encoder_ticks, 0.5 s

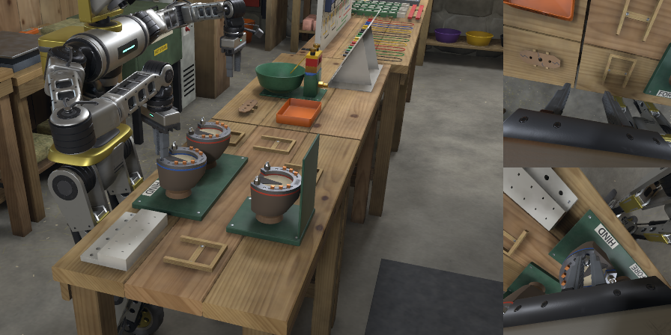R joints 72 59 -70 140 -93 100 -157, 285 -192 1013, 0 0 -100, -83 56 0, 13. L joints 134 95 -121 125 -85 103 28, 300 390 1063, 0 0 -100, -7 -100 0, 60. Torso joints 466. Base. Camera 864 -1457 1653, -23 87 -44, 96 27 2
2864,2721,1252,3643,994,3180,262,13,3578,3129,669,3472,1077,3218,2363,60,466,0,0,2048

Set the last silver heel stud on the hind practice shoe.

2858,2722,1248,3642,985,3176,160,0,3578,3129,669,3472,1077,3218,2363,60,466,0,0,2048
